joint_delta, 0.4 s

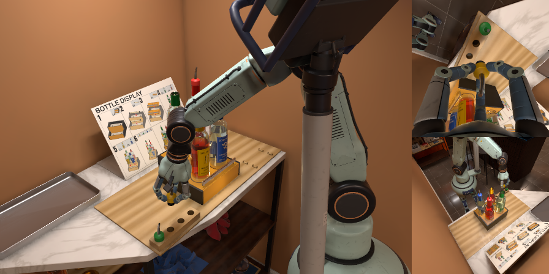R joints -44 9 114 -14 42 41, 334 302 150, 17 7 -98, 96 20 18, 23, tips 0 -18 145, 18 10 146, -18 11 146. Torso joints 270. Base. Camera -332 705 806, 67 -54 -51, -63 -78 -1

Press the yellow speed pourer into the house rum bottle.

R539346557458456481501t500529481i461477466m539477466 B500500500
